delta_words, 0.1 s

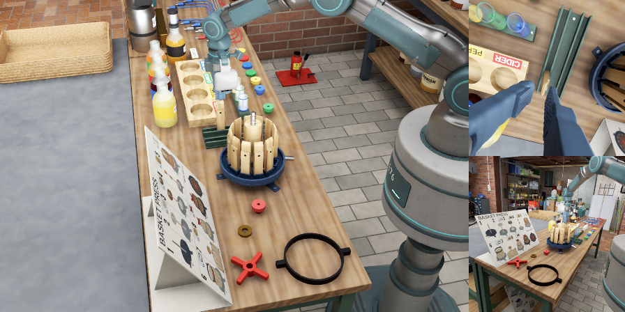R -55 870 1336, -1 100 0, 21 0 -98, 21. Camera 1034, -1 65 76, 100 1 0

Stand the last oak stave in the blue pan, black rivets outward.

R down 8
